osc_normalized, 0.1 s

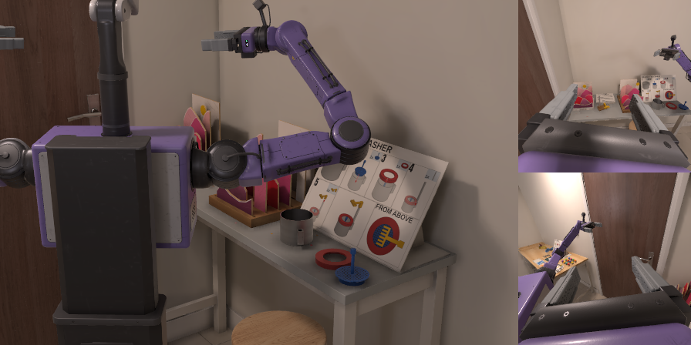R 388 -192 1340, 25 97 -7, 97 -24 8, 94. L 468 361 1335, 53 -85 -7, -84 -51 -19, 94. Base. Camera -1446 -344 1595, 95 2 -32, 2 -100 0

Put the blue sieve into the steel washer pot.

[0.000, 0.000, 0.000, 0.000, 0.000, 0.000, -1.00, 0.000, 0.000, 0.000, 0.000, 0.000, 0.000, -1.00, 0.007, 0.000, -0.069]
